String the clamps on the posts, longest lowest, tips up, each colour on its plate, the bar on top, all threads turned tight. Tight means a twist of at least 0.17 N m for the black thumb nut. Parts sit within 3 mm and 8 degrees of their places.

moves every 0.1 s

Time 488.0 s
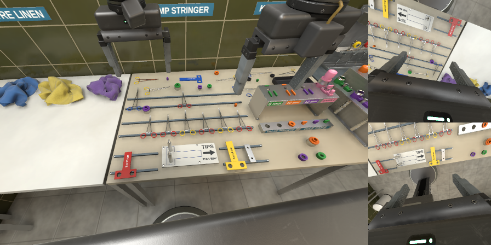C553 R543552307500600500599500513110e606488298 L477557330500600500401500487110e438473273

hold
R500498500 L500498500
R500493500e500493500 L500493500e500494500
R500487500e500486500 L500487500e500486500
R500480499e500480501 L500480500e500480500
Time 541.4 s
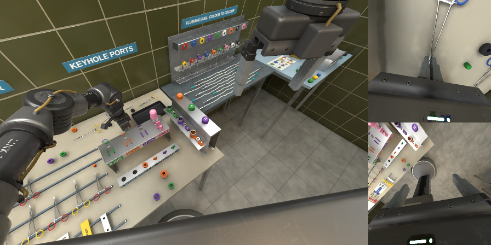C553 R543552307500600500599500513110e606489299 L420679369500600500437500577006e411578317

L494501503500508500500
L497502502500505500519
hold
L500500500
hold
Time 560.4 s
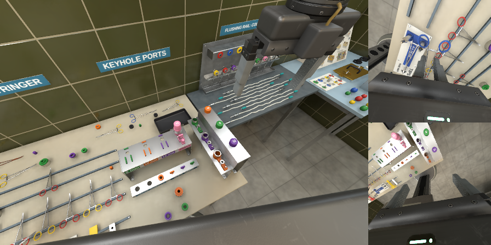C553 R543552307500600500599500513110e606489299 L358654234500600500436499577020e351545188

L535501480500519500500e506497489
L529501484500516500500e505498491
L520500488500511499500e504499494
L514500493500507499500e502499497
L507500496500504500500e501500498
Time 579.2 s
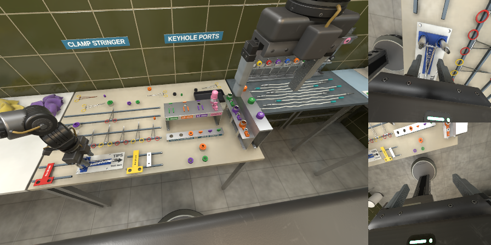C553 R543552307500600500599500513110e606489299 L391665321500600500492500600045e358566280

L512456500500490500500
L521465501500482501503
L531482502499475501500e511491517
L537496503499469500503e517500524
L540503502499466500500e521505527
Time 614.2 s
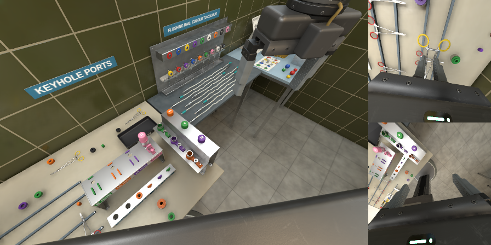C553 R543552307500600500599500513110e606489299 L327651230499600500436500577019e352552185

L569500495500512499500e514496476
L569500495500511499500
L566499495500510499500
L561499496500510499500
L554500497500509499500e502501497
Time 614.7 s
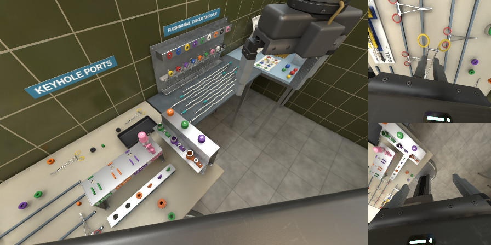C553 R543552307500600500599500513110e606488299 L360651228499600500453500588019e357549177

L543500497500507499500
L533500498500505499500
L522500498500504499500
L514500499
L507500500
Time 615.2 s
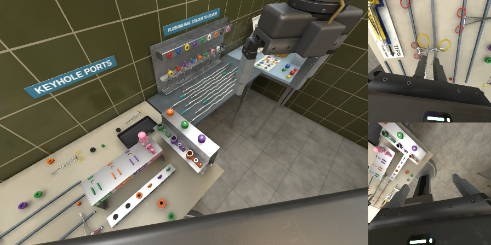C553 R543551307500600500599500513110e606488298 L373651227500600500459500591019e356549177

hold
hold
hold
B500500504
B498500517
B495500535
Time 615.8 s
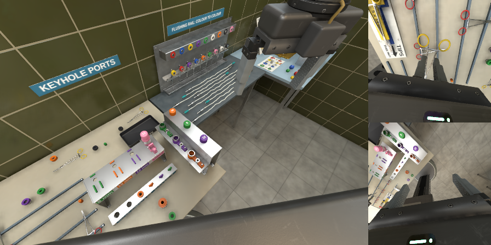C553 R543552307500600500599500513110e607488296 L373650227500600500459500591019e355549180

L499500498 B492500550
R498499497 L499500497 B491500556
R498499498 L500500497 B491500560
B491500558
B492500553
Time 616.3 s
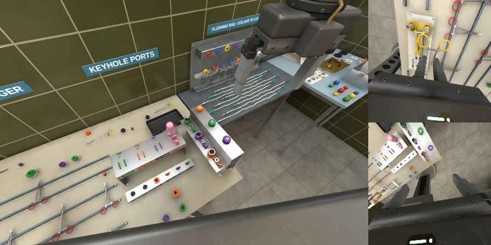C553 R543551307500600500599500513110e607488297 L374651226500600500459500591019e356549181

B495500539
B498500523
R501500501 L500500502
R502501501 L500500503
hold
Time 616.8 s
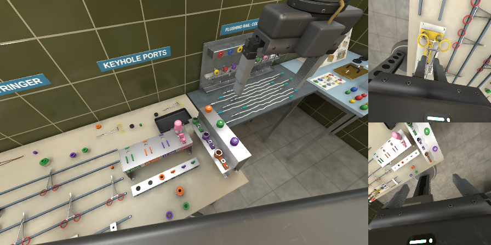C553 R543551307500600500599500513110e606488298 L374651227500600500459500591019e356549177

R501500500
hold
hold
hold
hold
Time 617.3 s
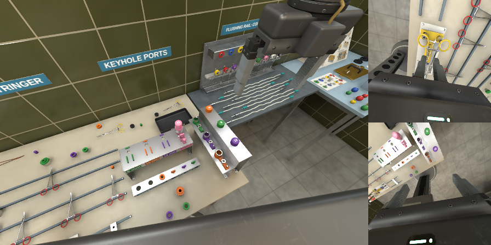C553 R543551307500600500599500513110e606488299 L374651227500600500459500591019e356549178

hold
hold
L500503499
L500507498
L500508499
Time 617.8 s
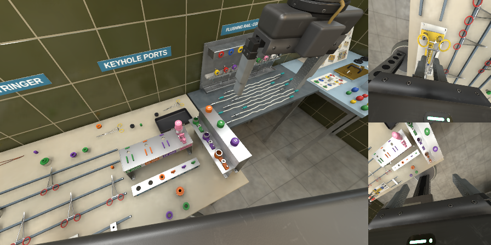C553 R543551307500600500599500513110e606488299 L373653226500600500459500591019e356550178

L500506500
hold
hold
hold
hold
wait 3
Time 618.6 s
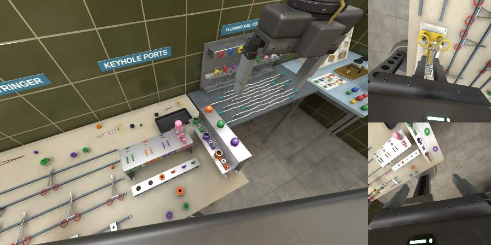C553 R543551307500600500599500513110e606488298 L373654226500600500459500591019e356551178

L501505499
L501512499500499500500
L500521500
L500528501e494516509
L500529500
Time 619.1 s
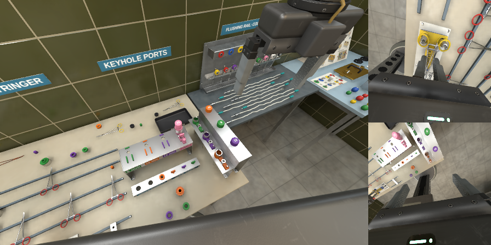C553 R543551307500600500599500513110e606488298 L374663226500600500458500591019e354554181

L500525500
L500517499
L500510500
L500504500
L500501500500500500512
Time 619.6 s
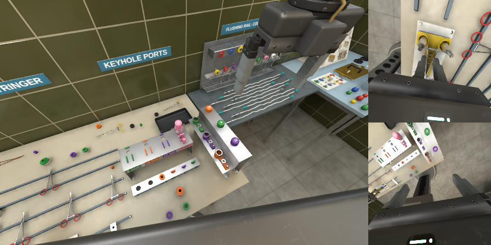C553 R543551307500600500599500513110e606488298 L373670226500600500458500591019e352558185

hold
hold
hold
hold
hold
L501493500
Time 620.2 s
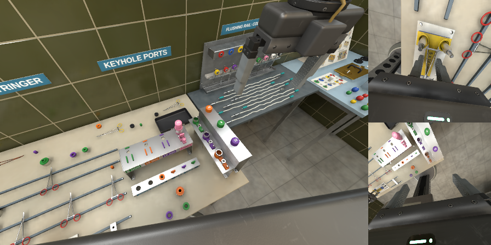C553 R543551307500600500599500513110e606488298 L373669226500600500458500591031e352558184

L501484501500500500509
L501470503500501500500
L501460506500504500513e505484491
L503463517500511500500e498489506
L505473530500519500500e486498527
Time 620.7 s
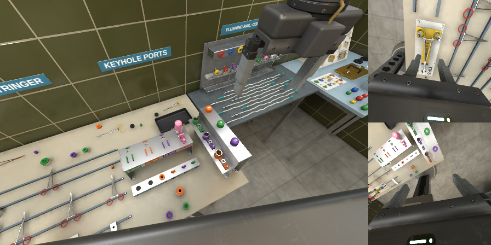C553 R543551307500600500599500513110e605488299 L374654231500600500468500595044e353553182

L507487542500525500500
L508497548500529500500
L509502550500530500500
L509502549500530500503
L509501549500530500500
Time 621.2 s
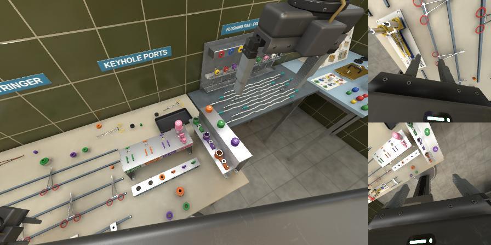C553 R543551307500600500599500513110e606488298 L379652255500600500519500598045e343557210

L509501549500530500500
L509502550500530500500
L509502550500530500500e501505557
L509502550501531500500
L509502550501531500500
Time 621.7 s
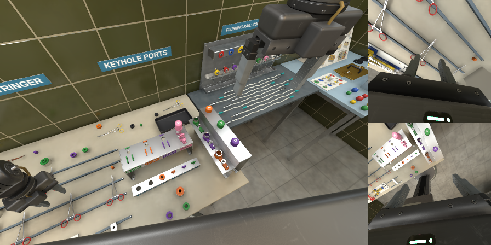C553 R543552307500600500599500513110e606488298 L384654281500600500567500574047e343561240

L509502549500530500503
L509501549500530500500
L509501549501530500500
L509502550501531500500e515499543
L508502550500531500500
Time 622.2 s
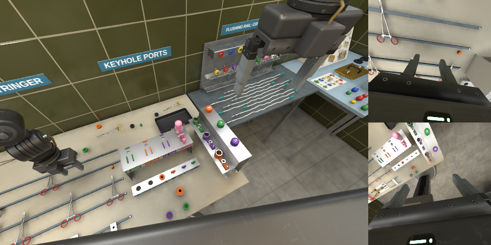C553 R543551307500600500599500513110e606488298 L388655306501600500596500529050e349563264

L508501550501530501500
L509501549501530501500
L509502549500531500503
L509502550500531500500
L509502550501531500500
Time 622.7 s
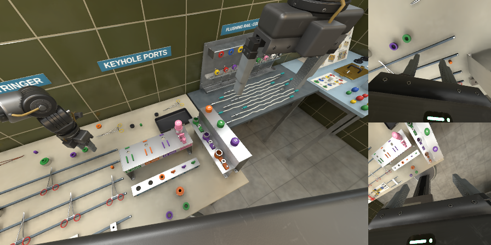C553 R543551307500600500599500513110e606488298 L393655329500600499598500480050e360563284

L509502549501531500500
L508501548501530500500
L509501549501530500500e536494536
L508501548500530500500
L508501544500527501500
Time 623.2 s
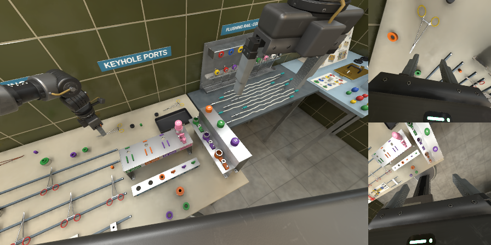C553 R543551307500600500599500513110e606488298 L398656356501600499571499429053e379561303

L507501538501523501500
L505501531501519500500
L503501523501515500503
L502501515501510500500
L501500510500507500500
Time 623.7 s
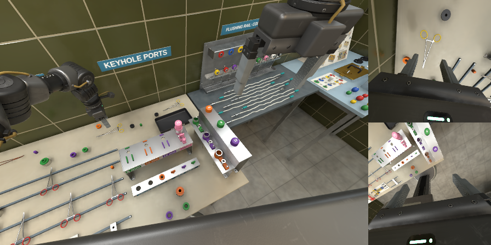C553 R543551307500600500599500513110e606488298 L400657369500600500548500413056e395562313

L500500505
hold
L500500500
hold
hold
hold
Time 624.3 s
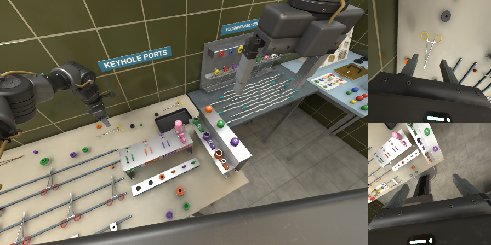C553 R543551307500600500599500513110e606488298 L400657370500600500547499412056e397563314

hold
L500507499500500500493
L499516499500499500482
L498530499
L498540500501499500500
L499541500
